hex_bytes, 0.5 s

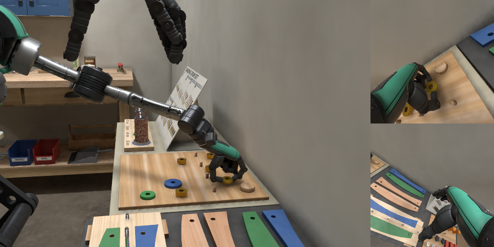R -72 31 418, 0 100 0, 99 0 12, 96, tips 15 -12 123, 21 106 124, 4 106 125, -13 107 122, -28 104 102. L 126 439 930, 1 100 2, -96 2 -28, 15, tips 17 -25 106, 17 -68 108, 6 -44 66, -9 -40 59, -21 -39 53. Base. Camera 445, 0 27 96, 100 -1 0

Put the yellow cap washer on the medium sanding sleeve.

80080080080080080000080080080080080080080080080080080080080080080048A91F5C3800800800FD98008008008008008008007F37ED7F47F87FC7FA7F47F6800800800
